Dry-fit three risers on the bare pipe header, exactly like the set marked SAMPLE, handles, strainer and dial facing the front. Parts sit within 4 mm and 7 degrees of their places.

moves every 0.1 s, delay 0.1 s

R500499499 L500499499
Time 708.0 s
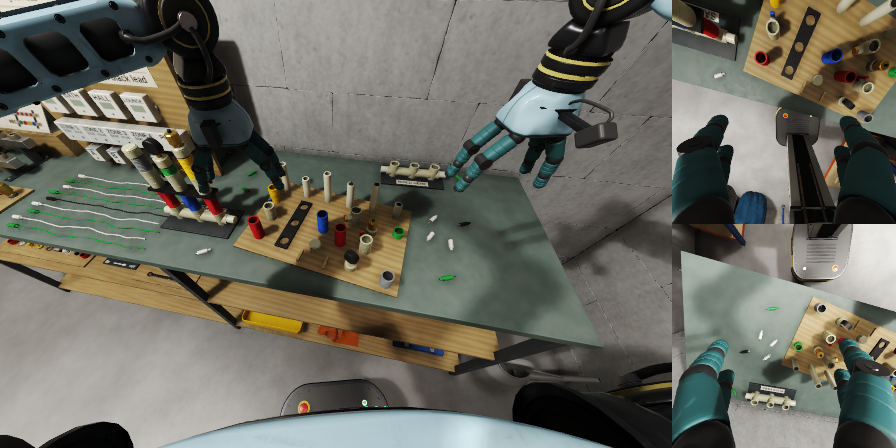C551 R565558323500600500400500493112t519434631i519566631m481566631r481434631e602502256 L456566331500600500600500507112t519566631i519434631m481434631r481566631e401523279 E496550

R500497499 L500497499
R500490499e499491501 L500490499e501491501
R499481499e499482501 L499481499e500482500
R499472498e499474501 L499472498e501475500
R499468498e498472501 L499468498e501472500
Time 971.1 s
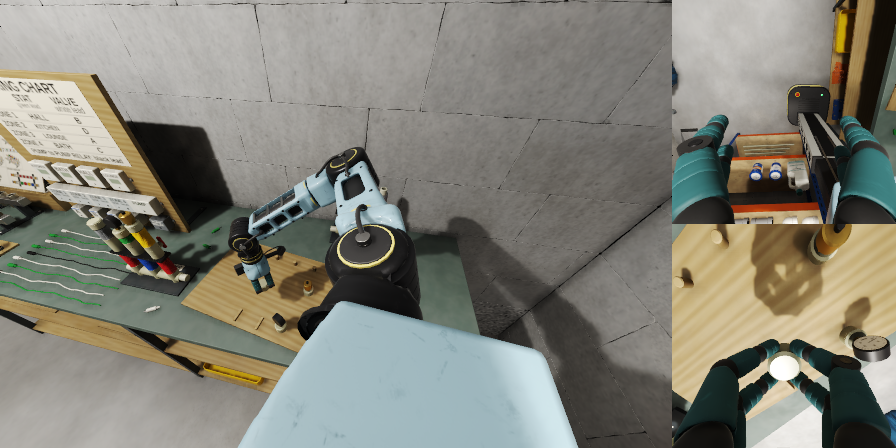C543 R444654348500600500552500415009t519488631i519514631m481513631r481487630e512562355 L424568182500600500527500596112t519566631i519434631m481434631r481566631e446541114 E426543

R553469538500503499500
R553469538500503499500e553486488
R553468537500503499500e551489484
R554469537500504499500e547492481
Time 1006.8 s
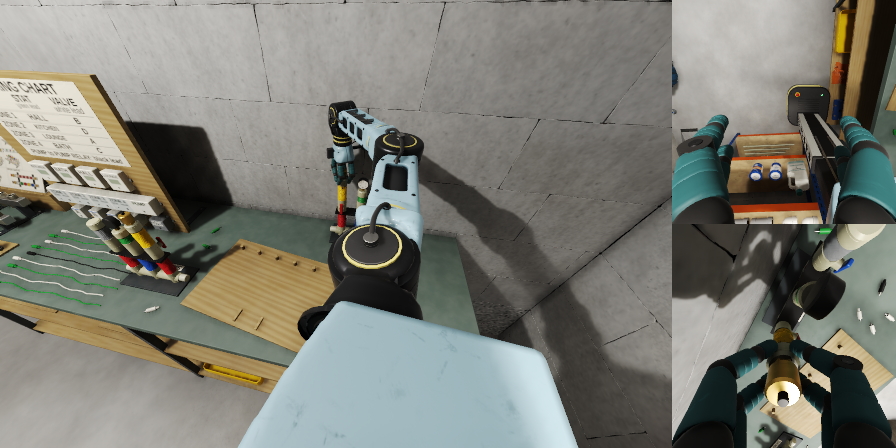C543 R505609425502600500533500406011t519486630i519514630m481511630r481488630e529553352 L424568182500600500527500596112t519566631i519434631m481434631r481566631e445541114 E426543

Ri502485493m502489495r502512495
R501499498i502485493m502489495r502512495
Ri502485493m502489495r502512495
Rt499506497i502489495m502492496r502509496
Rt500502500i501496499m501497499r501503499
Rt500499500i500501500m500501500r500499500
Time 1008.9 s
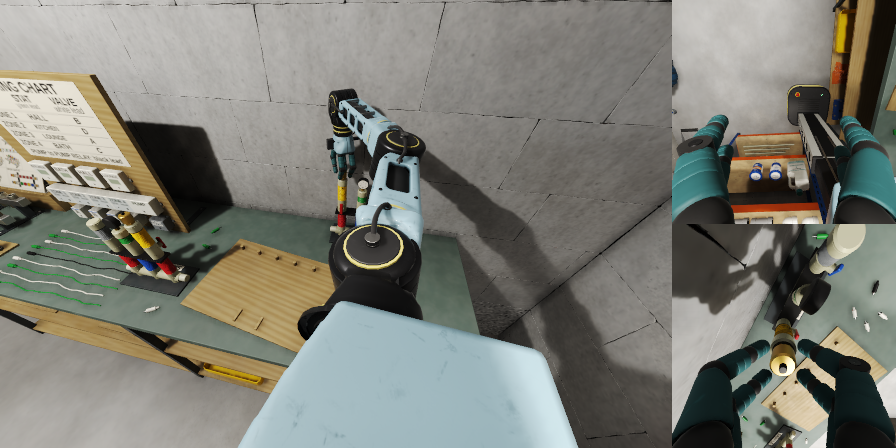C543 R505599425502600501533500406029t518477631i519523631m481523631r481478631e529552352 L424568182500600500527500596112t519566631i519434631m481434631r481566631e445541114 E426543

R494471470e526500492
R491483452e543503485
R489493437
R488498431e547499476
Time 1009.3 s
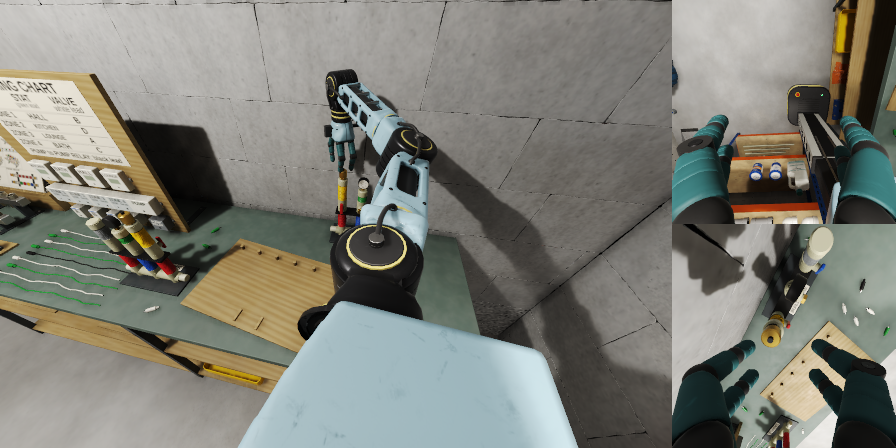C543 R504588417502600501533501406058t518462631i519537631m481537631r481463631e536552350 L424568182500600500527500596112t519566631i519434631m481434631r481566631e446541114 E426543

R489500436m500501500e538489477
R490500448
R493500466
hold
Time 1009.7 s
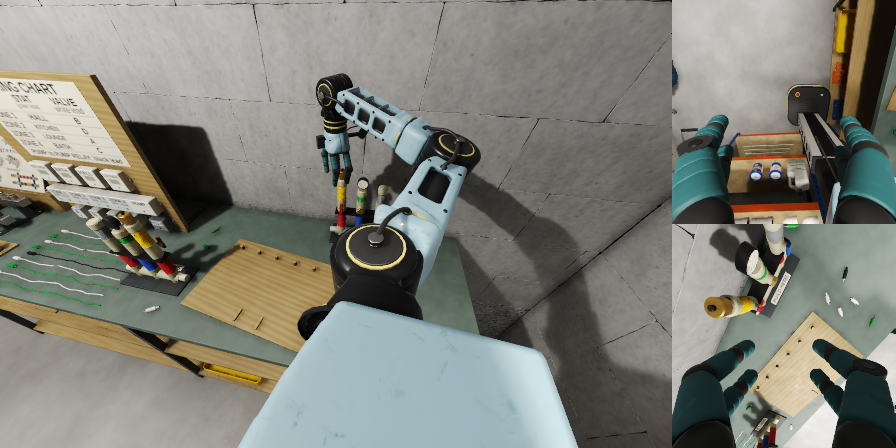C543 R499588397502600502533501406059t518462631i519537631m481538631r481462631e550550343 L424568182500600500527500596112t519566631i519434631m481434631r481566631e445541114 E426543

hold
hold
hold
R501499498
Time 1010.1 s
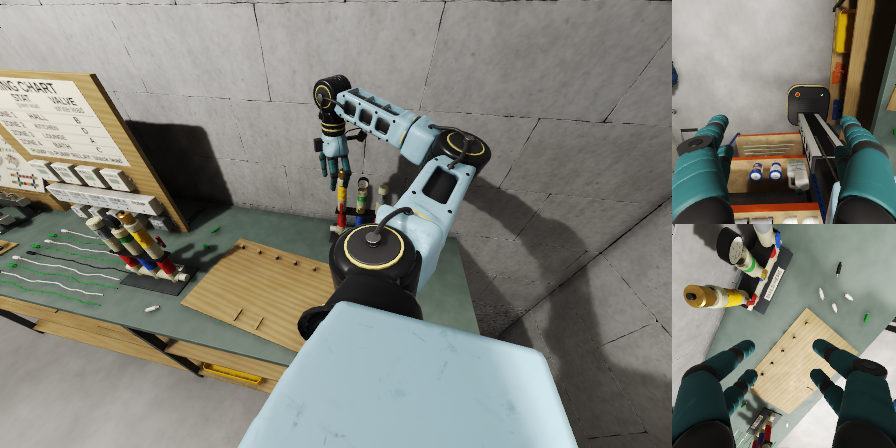C543 R498588393502600501533500406059t518462631i519538631m481538631r481462631e552549341 L424567182500600500527500596112t519566631i519434631m481434631r481566631e445540114 E426543

hold
hold
hold
hold
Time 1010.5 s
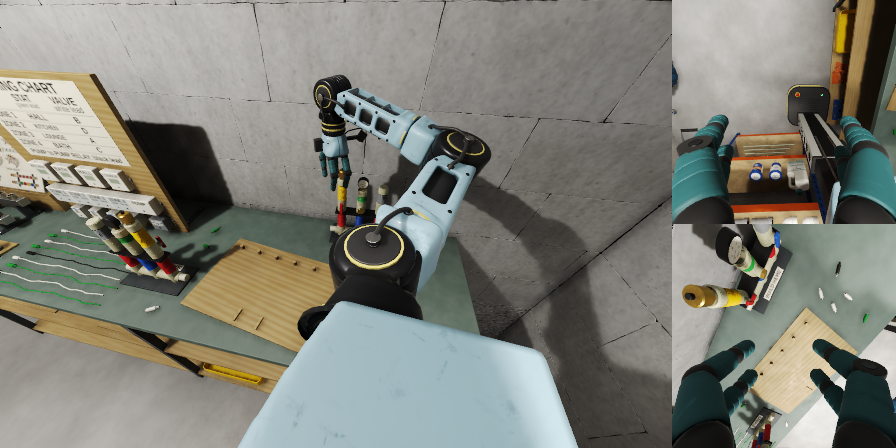C543 R498588393502600500533500406059t518462631i519538631m481538631r481462631e552549341 L424567182500600500527500596112t519566631i519434631m481434631r481566631e445540114 E426543

hold
hold
hold
hold
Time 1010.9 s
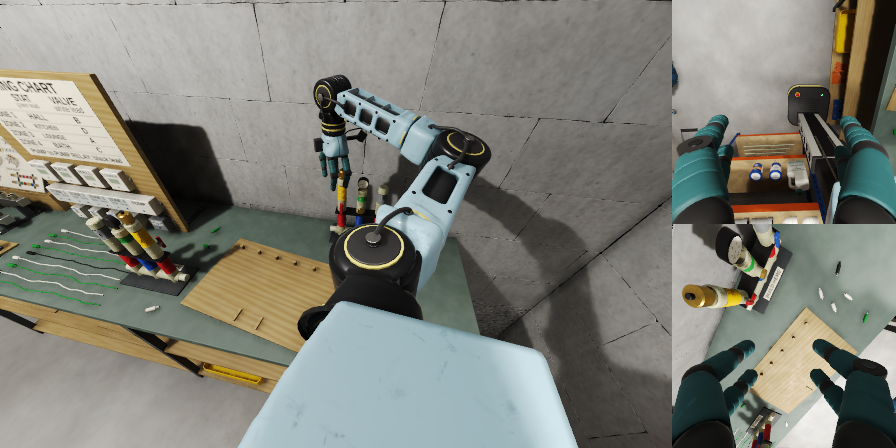C543 R498588393502600500533500406059t518462631i519538631m481538631r481462631e552549341 L424567182500600500527500596112t519566631i519434631m481434631r481566631e445541114 E426543

done
